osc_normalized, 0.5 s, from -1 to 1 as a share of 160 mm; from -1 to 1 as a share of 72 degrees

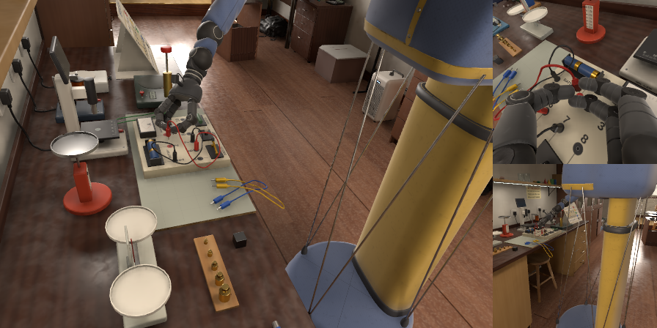R 690 -219 851, 43 65 -62, 70 -68 -22, 0, tips 0 -11 159, 15 15 162, -15 0 156. Base. Camera 733 730 1431, -24 -77 -59, -97 23 9

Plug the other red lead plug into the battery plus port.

[0.001, 0.011, -0.055, 0.000, 0.000, 0.000, 1.00, 0.000, -0.049, 0.045, 0.000, 0.037, 0.026, 0.000, 0.035, 0.025, 0.000, 0.000, 0.000]
